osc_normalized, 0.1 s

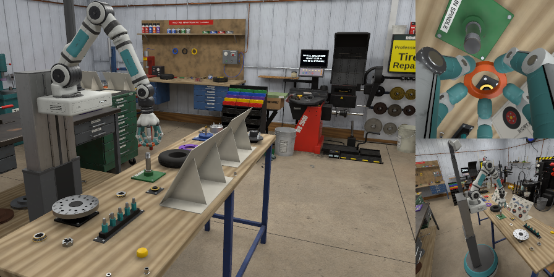R 493 65 188, 6 1 -100, 92 -38 5, 44, tips 0 -30 146, 29 -9 146, 18 24 146, -17 24 146, -27 -9 146. Base. Camera 1384 -1345 670, -37 89 -27, 92 39 1

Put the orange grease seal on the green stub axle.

[-0.031, 0.003, -0.010, -0.004, 0.024, -0.012, 0.64, 0.000, 0.000, 0.000, 0.000, 0.000, 0.000, 0.000, 0.000, 0.000, 0.000, 0.000, 0.000, -0.007, 0.004, 0.006, 0.000, 0.000, 0.000]
